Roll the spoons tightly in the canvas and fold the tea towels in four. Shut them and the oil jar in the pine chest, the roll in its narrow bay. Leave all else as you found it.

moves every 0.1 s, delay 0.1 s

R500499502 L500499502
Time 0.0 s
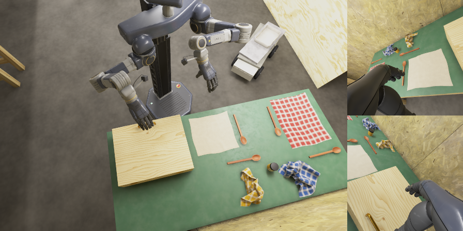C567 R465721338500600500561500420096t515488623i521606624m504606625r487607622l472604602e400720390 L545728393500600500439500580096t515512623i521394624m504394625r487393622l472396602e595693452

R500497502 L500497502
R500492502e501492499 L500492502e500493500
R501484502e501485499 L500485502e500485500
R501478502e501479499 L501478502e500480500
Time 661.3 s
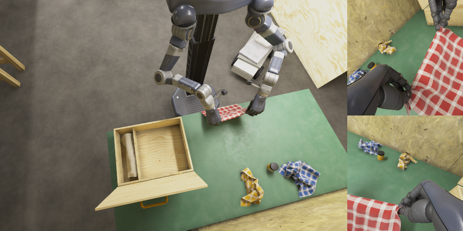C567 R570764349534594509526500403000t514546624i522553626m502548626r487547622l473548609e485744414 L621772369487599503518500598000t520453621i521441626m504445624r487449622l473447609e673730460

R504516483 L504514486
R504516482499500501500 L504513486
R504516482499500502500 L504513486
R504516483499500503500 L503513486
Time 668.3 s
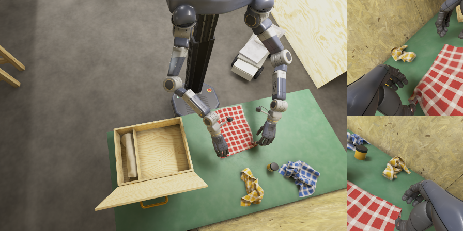C567 R577783311523596486531479407044t515517625i521576626m504576626r487577622l472579610e500735397 L634782328486598485517518597046t515484624i521423625m504422625r487422622l472420610e663727437

R496487511499497501500 L499487511499499499500t500503500i500497500m500498500r500497500l500498500
R493489519499497501500t500497500i500503500m500503500r500503500l500503500 L496489519
R490492528498496501500t500497500i500503500m500502500r500503500l500503500e482508515 L493491527498499500500t500502500i500498500m500498500r500498500l500498500e510507523
R490492532498496501500e480510519 L492492530497499500500
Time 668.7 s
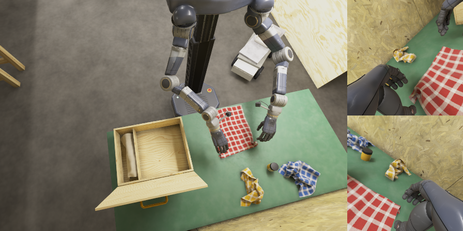C567 R575778318521597485536478409051t515514625i521580626m504580626r487580622l472583609e495737400 L633777335487598483516519597052t515487624i521420625m504420625r487419622l472418610e667727442

R490492532498496501500t500498500m500502500e483511521 L492493531497499500500t500502500i500498500m500498500r500498500l500498500
R490493532498496501500l500501500e485511522 L492494531497499499500
R490494531498496501500t501498500i500502500m500502500r500502500l500502500e485510523 L492494530498499499500t500502500i500498500m500498500r500498500l501498500
R490494531498495501500 L492493529498499500500
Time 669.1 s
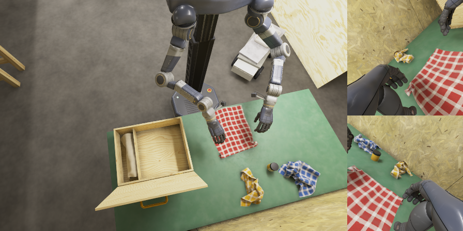C567 R570774331521596483542475413055t514512625i521581626m504582626r487582622l472585609e487742410 L630774348488597478514524596056t515488624i521418625m504418625r487418622l472415610e669733455

R489493531498495501500t500498500i500502500m500502500r500502500l500502500 L492493530498499500500t500502500i500498500m500498500r500498500l500498500
R489493531498496501500 L492493530497499499500
R490495531498496500500t500498500i500502500m500502500r500502500 L492495530497499499500t500502500i500498500m500498500r500498500
R490502529497496500500e491507531 L493502529497500500500
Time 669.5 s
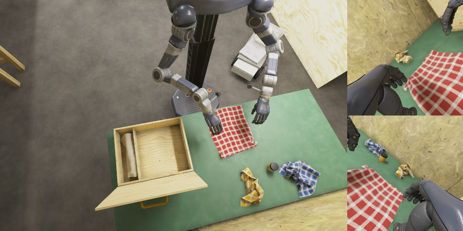C567 R565772346522596480548472417059t515510625i521584626m504584626r487585622l472587609e481747425 L626771362490596473513528595060t515491624i521416625m504416625r487415622l472413610e665742472

R491509526496497499500l500501500e492507534 L494509527496500501500l500499500e488510534
R492513524495498498500e492505535 L494513527495500500500e486509536
R492513523495498498500t500499500i500501500m500501500e490502534 L493513527495500500500t500501500i500499500m500499500r500499500e486506536
R492512524495497498500e488497530 L493512527495500500500
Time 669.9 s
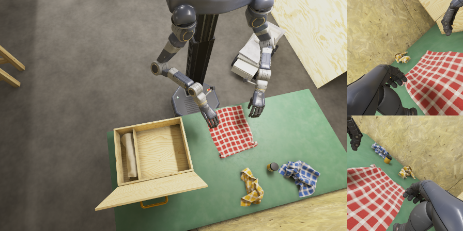C567 R562776356525593474550464421061t515509625i521585626m504585626r487586622l472588609e477750441 L623776373489593466512535593062t515491624i521415625m504415625r487415622l472412610e658746488

R492513524496497498500t500499500m500501500r500501500l500501500 L494512527495500500500i500499500m500499500l501499500e495495533
R491513524496498498500t500499500e482490523 L494513527495500501500e501490530
R492513524496498497500t500499500i500501500m500501500r500502500e482488520 L494514526495500501500t500501500i500499500m500499500r500499500e501489528
R494511521496497498500t500499500e486490517 L495511523496500501500e499491523
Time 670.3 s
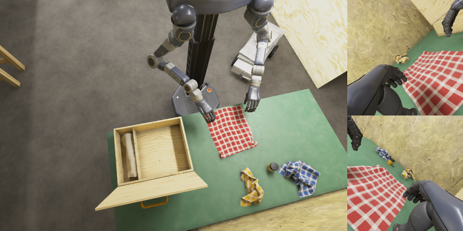C567 R559781366529590468551457426063t515508625i521586626m504586626r487587622l472589609e470746452 L621781384489590458512543589063t515492624i521414625m504414625r487414622l473412610e657743502

R494509517497498499500e489492513 L496509519497500500500e505489515
R495508515497499499500e489491508 L496508516497500500500e513486509
R497506511498499499500e491492503 L497506512e511489504
Re495496500 Le506495501
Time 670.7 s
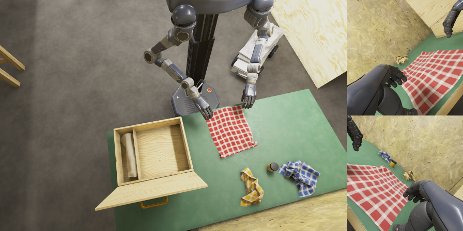C567 R557785372531588465552453429064t515507625i521586626m504586626r487588622l472589609e467743456 L619785390489588454512547588064t515493624i521414625m504414625r487413622l473412610e658739507

L500500501499500500500
L500499500
L500499501500500500500
hold
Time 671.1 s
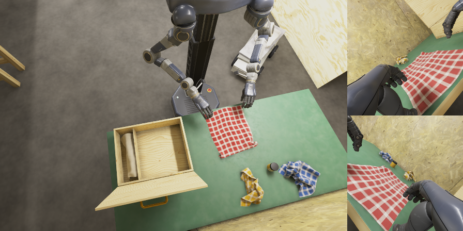C567 R557785372532588465552453429064t515507625i521586626m504586626r487588622l472589609e465742456 L619785391489588454512548587064t515493624i521414625m504414625r487413622l473412610e659738508

hold
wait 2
R501499501
hold
hold
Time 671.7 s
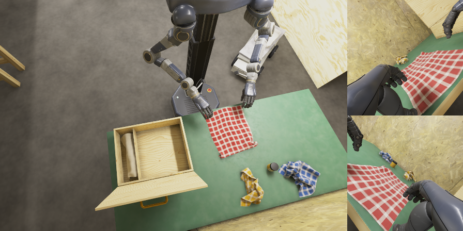C567 R557785372532588465552453429064t515507625i521586626m504586626r487588622l472589609e466742456 L619785391489588454512547587064t515493624i521414625m504414625r487413622l473412610e659738508

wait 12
R500500500 L500500499 B499500500
R500500498 L500500498 B497500500
R501499497 L500499497 B495500500
R501499496 L501499496 B494500500
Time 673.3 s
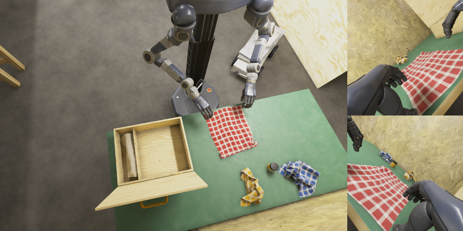C567 R557785372532588465553453429064t515507625i521586626m504586626r487588622l472589609e465743456 L619785391489588454512547587064t515493624i521414625m504414625r487413622l473412610e660738507

R501499494 L502499494 B493500500
R502499492 L502500492 B491500500
R502500490 L502500490 B489500500
R502500490 L502499489 B488500500
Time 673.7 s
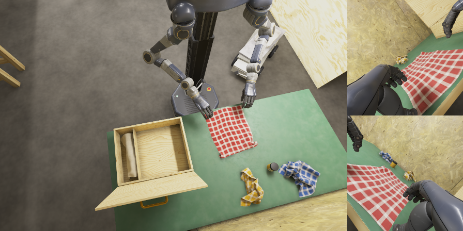C567 R557785372532588465553453429064t515507625i521586626m504586626r487588622l472589609e465743456 L619785391489588454512547587064t515493624i521414625m504414625r487413622l473412610e660739507

R502499489 L502499489 B487500500
R503499488 L503499488 B486500500
R503500487 L503499487 B486500501
R503499486 L504499486 B485500501
